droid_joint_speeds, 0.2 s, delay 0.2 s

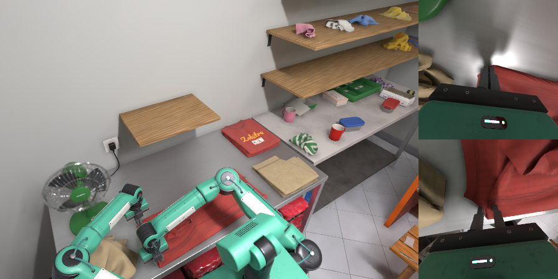R joints 114 -16 -102 86 -64 79 -89, 402 225 865, 0 -8 -100, 8 -99 8, 22. L joints 116 40 -117 94 -71 80 -124, 626 241 877, 0 0 -100, 15 -99 0, 2. Torso joints 457. Base. Camera -209 317 1974, 69 -38 -61, -48 -88 1

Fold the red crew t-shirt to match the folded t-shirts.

[0.01, 0.04, 0.00, 0.05, -0.03, -0.03, 0.02, 0.90, 0.00, 0.00, 0.00, 0.00, 0.00, 0.00, 0.00, 0.98, 0.000, 0.000, 0.000, 0.00]
